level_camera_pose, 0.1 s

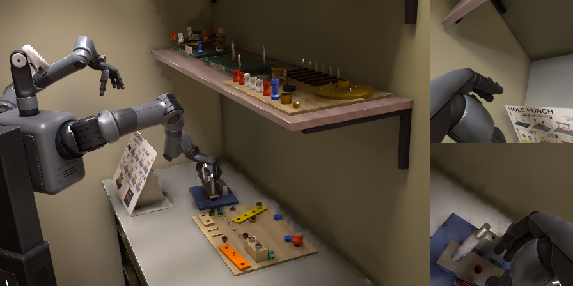R -90 870 2033, 2 100 -2, 99 -1 15, 32, tips 17 23 123, 26 71 125, 6 71 124, -13 40 66. L -472 464 2106, 0 100 0, -49 0 -87, 96, tips 17 13 122, 29 -106 123, 6 -107 125, -18 -107 121. Base. Camera 1779, -2 33 94, 100 7 0
R478717758502600498599499515032t500500500i500500500m500500500r500500500 L382616777500600500451500413096t500500500i500500500m500500500r500500500 B500500500

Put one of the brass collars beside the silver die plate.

R477716758502600498599499515031t500501500i500499500m500499500 L382616776
